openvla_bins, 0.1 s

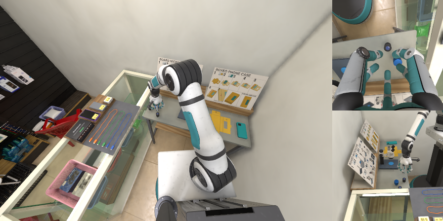R -81 -33 952, 0 57 82, -16 -81 56, 47, tips 0 -32 147, 30 -10 147, 18 25 146, -19 25 147, -30 -10 146. Base. Camera 927, 0 -57 -82

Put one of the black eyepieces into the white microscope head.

128 129 130 128 128 128 76 128 128 128 128 128 128 128 128 128 128 128 128 128 128 128 128 128 128
